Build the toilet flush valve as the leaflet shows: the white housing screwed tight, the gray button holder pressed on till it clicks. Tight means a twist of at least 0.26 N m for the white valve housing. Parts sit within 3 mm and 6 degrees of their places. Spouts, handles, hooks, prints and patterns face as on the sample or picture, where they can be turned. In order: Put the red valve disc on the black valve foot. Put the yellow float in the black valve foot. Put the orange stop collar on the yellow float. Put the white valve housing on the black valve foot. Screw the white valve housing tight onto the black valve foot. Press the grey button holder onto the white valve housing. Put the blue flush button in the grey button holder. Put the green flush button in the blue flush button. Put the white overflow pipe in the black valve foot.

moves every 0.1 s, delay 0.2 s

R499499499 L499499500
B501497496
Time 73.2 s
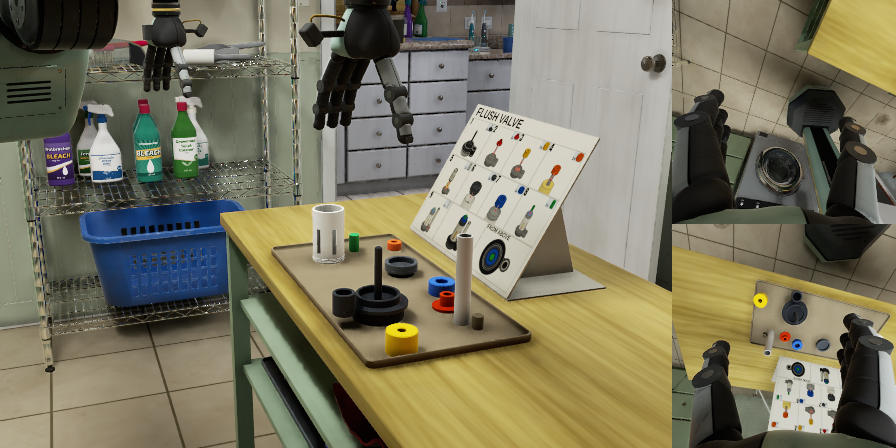C517 R508539499500600500438500578126t500425645i523574647m500574647r477574647e466446442 L409546664500600501562500422126t500576645i523426647m500426647r477426647e337451653

B503490485
R500500499 B506481470
B508472457
L503498495 B510465446
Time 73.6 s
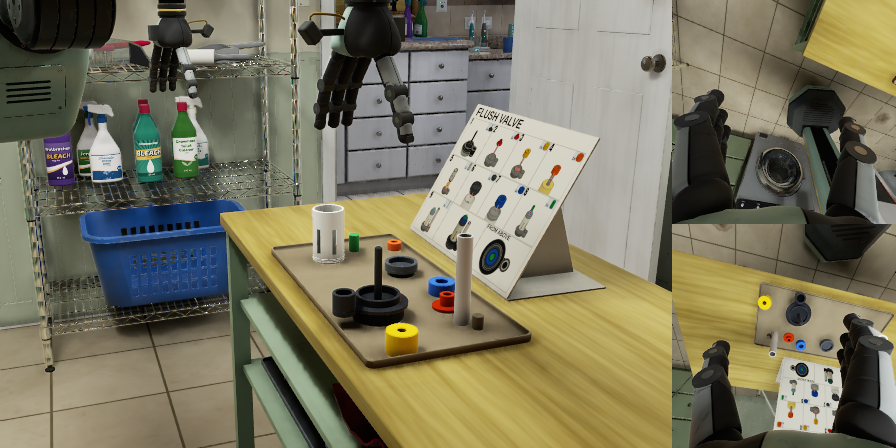C517 R509539494500600499440501580126t500425645i523574647m500574647r477574647e466446439 L414546662501600500560500420126t500576645i523426647m500426647r477426647e341451652

B511458436
B511455432
B511454429
B512454429
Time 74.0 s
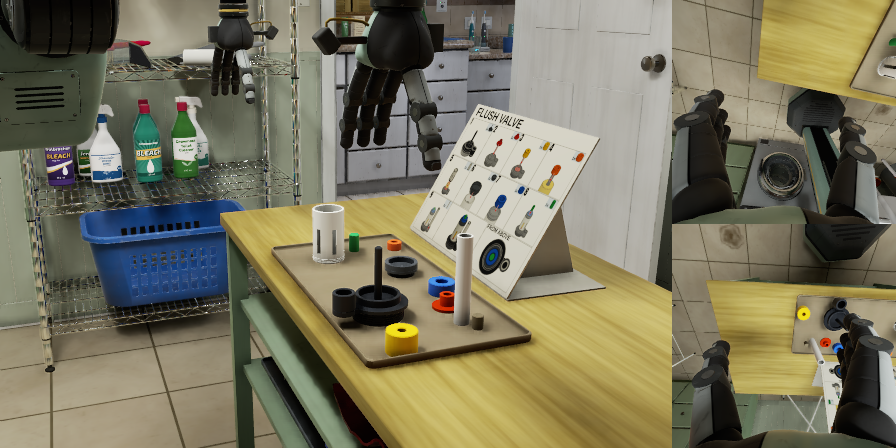C517 R516540459500600500455500589126t500425645i523574647m500574647r477574647e463446414 L452546640500600501545500411126t500576645i523426647m500426647r477426647e375451645

B511457434
B510461440
B508468450
B507476462
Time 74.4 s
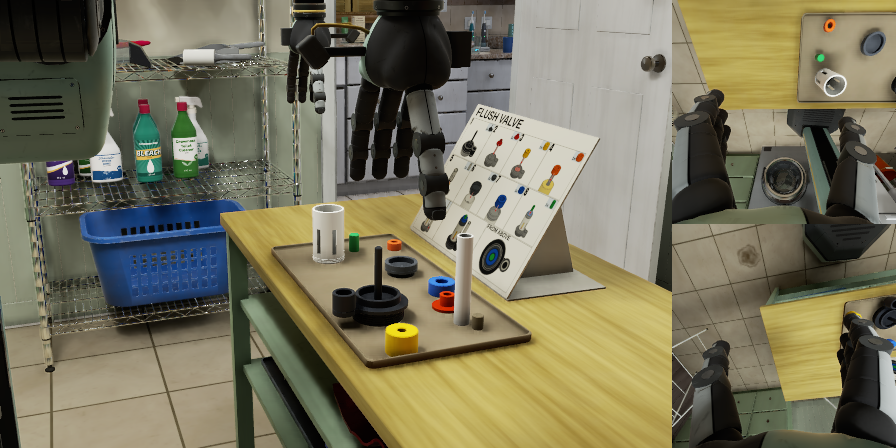C517 R514540415500600500475500597126t500425645i523574647m500574647r477574647e453446383 L490546606500600501525501403126t500576645i523426647m500426647r477426647e416451627

B505485475
hold
hold
hold
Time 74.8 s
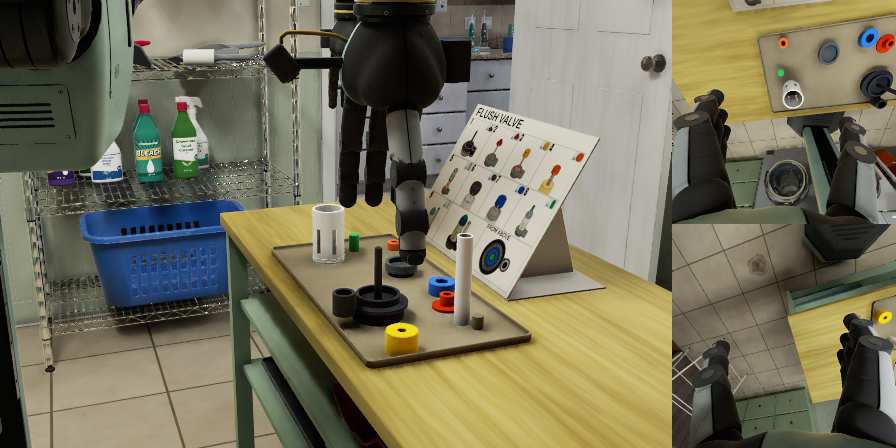C517 R510540394500600500485500599126t500425645i523574647m500574647r477574647e444446366 L506545587500600501515501401126t500576645i523426647m500426647r477426647e437451614

hold
hold
hold
hold
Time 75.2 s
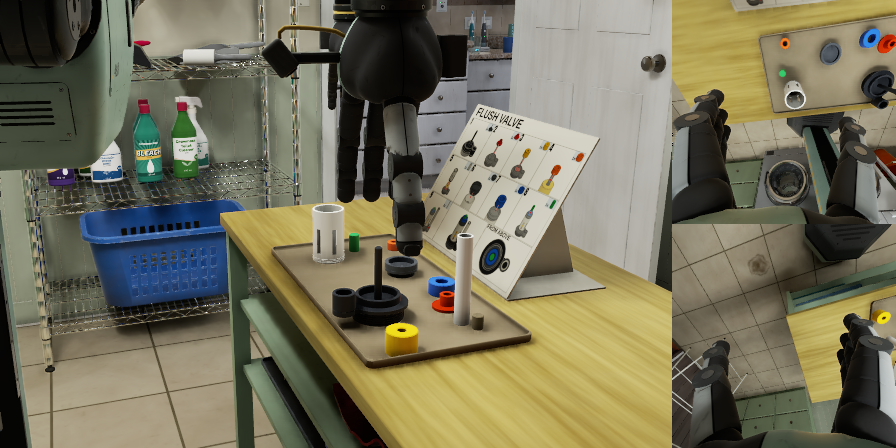C517 R510539396500600500485500599126t500425645i523574647m500574647r477574647e445446367 L505546589501600500515500401126t500576645i523426647m500426647r477426647e437451614

hold
hold
Le501496496
Le501488490
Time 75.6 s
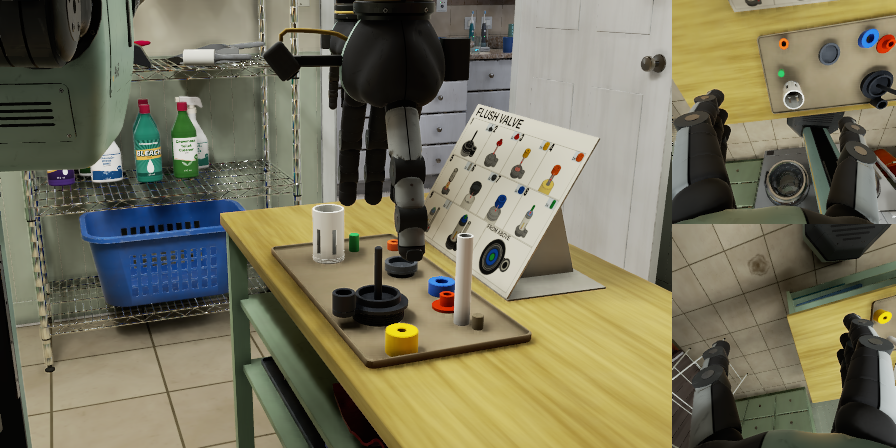C517 R510539396500600500485500599126t500425645i523574647m500574647r477574647e445446366 L505546588501600501515500401126t500576645i523426647m500426647r477426647e438451613

Le500483486
Le500482484
Rt500501500i500499500m500499500r500499500 Lt500498500i500502500m500502500r500502500e500483484
R499499500504498500500t500505500i500495500m500495500r500495500 L499499501497498499500t500495500i500505500m500505500r500505500e497489491
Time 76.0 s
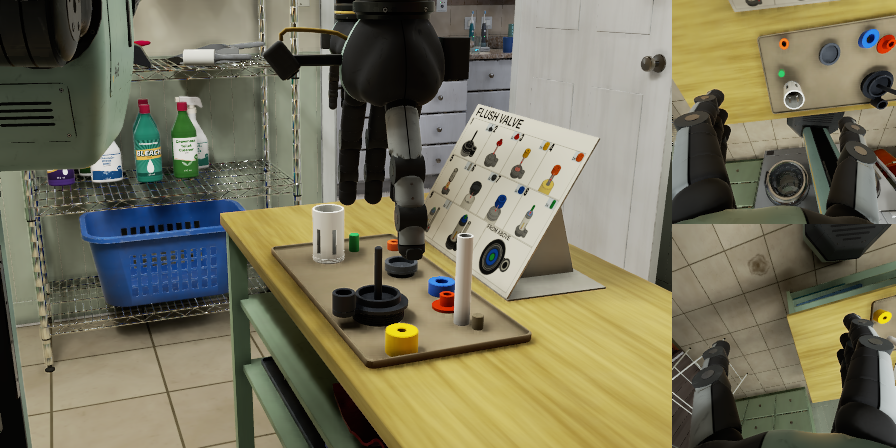C517 R510539396500600500485500599126t500425645i523574647m500574647r477574647e445446367 L505546588500600501515500401126t500576645i523426647m500426647r477426647e437447610

R499500499508495501500t500508500i500492500m500492500r500492500 L498499501493495499500t500492500i500508500m500508500r500508500
R497500497511493501500t500510500i500490500m500490500r500490500 L497499501488493499500t500490500i500510500m500510500r500510500
R496500497514491500500t500510500i500490500m500490500r500490500 L496500501485491499500t500490500i500510500m500510500r500510500
R495502498516491500500t500508500i500489500m500489500r500489500 L494501500484491499500t500491500i500511500m500511500r500511500
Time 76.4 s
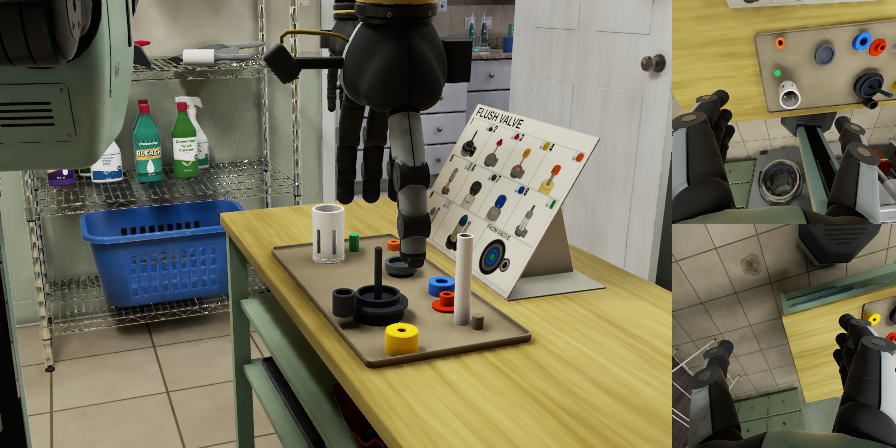C517 R510540396498600508480492598119t500430645i523567647m500567647r477567647e443448365 L505545588501600493520493402119t500570645i523433647m500433647r477433647e435443607

R495503497516492500500t500507499i500489499m500489499r500489499 L493500499483491500500t500493500i500511500m500511500r500511500
R494504496516492499500t500506499i500489499m500489499r500489499 L493500498483491500500t500494500i500511500m500511500r500511500
R493504496516492499500t500506500i500489500m500489500r500489500 L492501498483492501500t500494500i500511500m500511500r500511500
R492505496516493499500t500507499i500495500m500495500r500495500 L491501497483492501500t500493500i500511500m500511500r500511500
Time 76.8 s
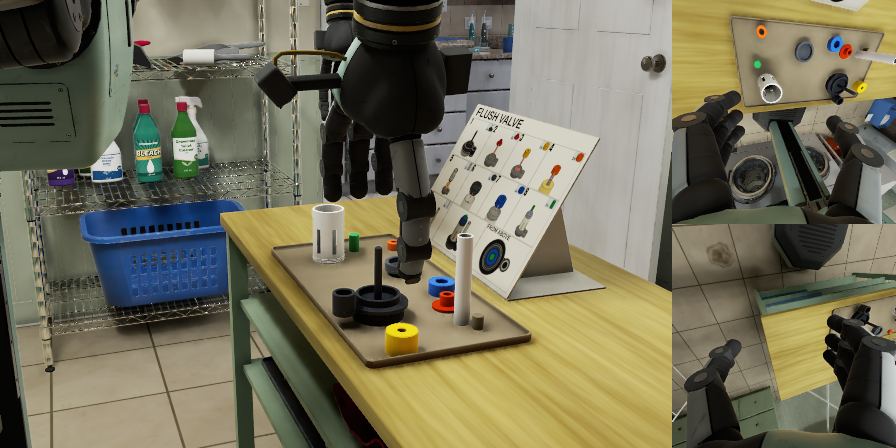C517 R508541395496595531467469589097t500440645i523554647m500554647r477554647e439456358 L503546588505595469533469411097t500560646i523445647m500445647r477445647e426452618

R491506497516493498500t500508499i500494500m500494500r500494500 L490502496483492501500t500492499i500511500m500511500r500511500
R490506499516493498500t500509500i500495500m500495500r500495500 L489502495483493502500t500491499i500512500m500512500r500512500
R490507499516494497500i500499500m500499500r500499500 L489502494483494503500t500490500i500512500m500512500r500512500
R490508501516494497500t500506501i500495500m500495500r500495500 L489502493483494503500t500490500i500510500m500510500r500510500
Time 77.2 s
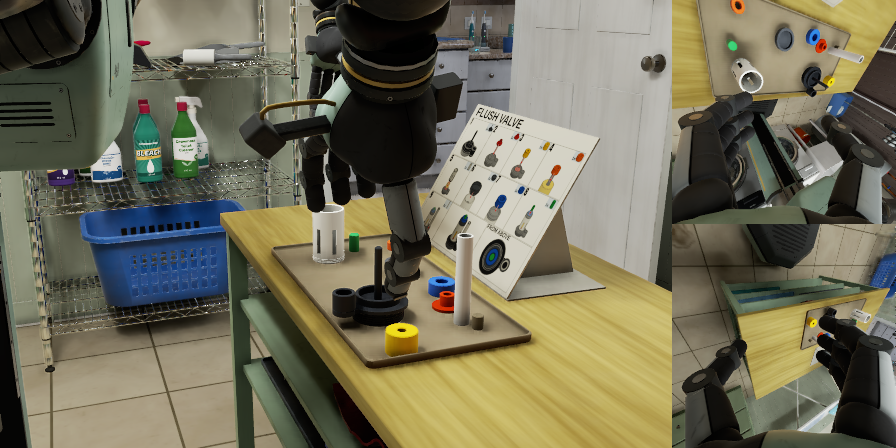C517 R505543394492584554457449574081t500447645i523546646m500546646r477546646e435465353 L499546585509584446543448426077t500553645i523458647m500458647r477458647e417465627

R490508503516493496500t500499500i500499500m500499500r500499500 L488503492483494503500t500490500i500505500m500505500r500505500
R490509507515493495500t500501500 L488504490483494504500t500490500i500504500m500504500r500504500
R490508512514493493500i500499500m500499500r500499500 L488505489483494505500t500490500
R492508520511492491500t500513499i500494500m500494500r500494500 L488505487483494505500t500498500
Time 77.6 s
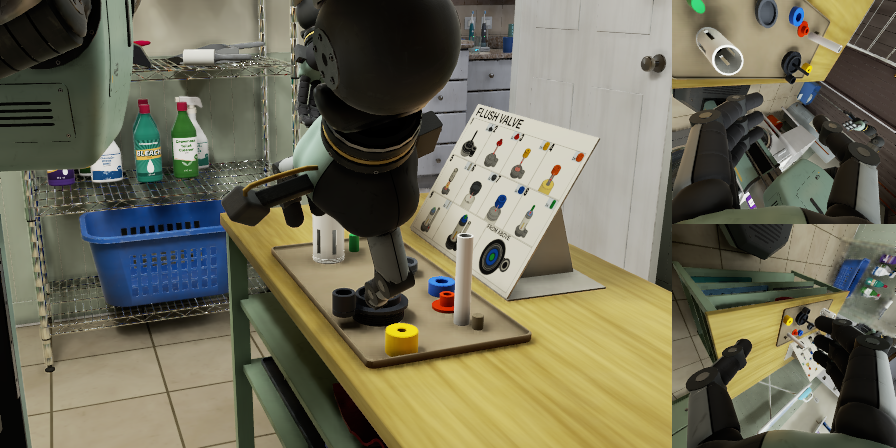C517 R501547396490569572447435554073t500451645i523543646m500543646r477543646e433471350 L495547581512567427552433447057t500543645i523468647m500468647r477468647e409480633

R495508529508491489500t500501500i500501500m500501500r500501500 L488506485483495506500t500489498i500507499m500507499r500507499
R500504538501491488500t500501500i500501500m500501500r500501500 L490508483484495507500t500498500i500500499m500500499r500500499
R505501545495491488500t500498500i500503500m500503500r500503500 L492510480485495509500t500495500i500499500m500499500r500499500
R508499546491491489500 L497513474488495511500
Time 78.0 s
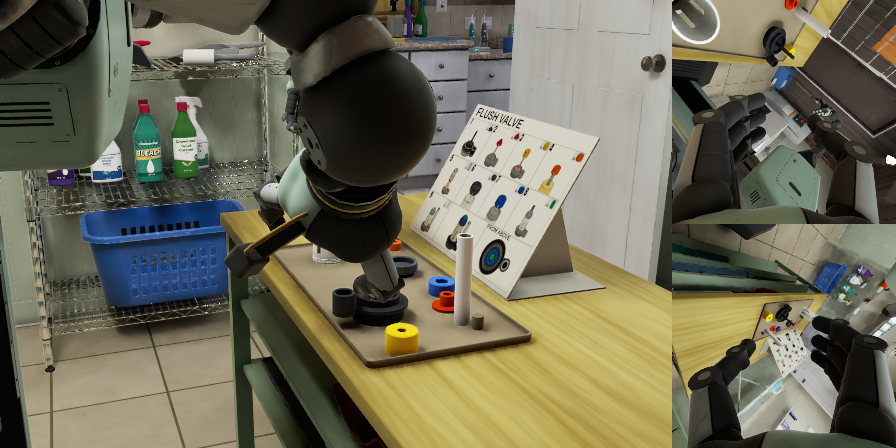C517 R499550407488559580432437537066t500457645i523541646m500541646r477541646e430477348 L491550575514548413561427470045t500535645i523472647m500472647r477472647e403503635

R509499543489492490500 L503515470491494513500
R509499537489494492500 L510515470496494513500
R507499530490495493500 L515514473501495512500e521529493
R506499525491495494500e542565506 L517513475504496511500
